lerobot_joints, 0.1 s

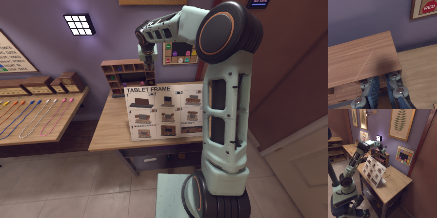R joints -1 32 36 79 -41 46 40, 683 250 233, 57 9 -82, 16 -99 0, 15. Torso joints 302. Base. Camera -2 137 587, 67 2 -74, 3 -100 0
{"j1.pos": -0.6, "j2.pos": 31.7, "j3.pos": 36.3, "j4.pos": 78.9, "j5.pos": -41.0, "j6.pos": 45.9, "j7.pos": 39.7, "grip.pos": 11, "t1.pos": 302.4, "forward.pos": 0.0, "left.pos": 0.0, "turn_left.pos": 0.0}

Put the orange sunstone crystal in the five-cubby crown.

{"j1.pos": -0.3, "j2.pos": 30.7, "j3.pos": 36.4, "j4.pos": 80.1, "j5.pos": -40.7, "j6.pos": 45.7, "j7.pos": 39.9, "grip.pos": 11, "t1.pos": 302.3, "forward.pos": 0.0, "left.pos": 0.0, "turn_left.pos": 0.0}
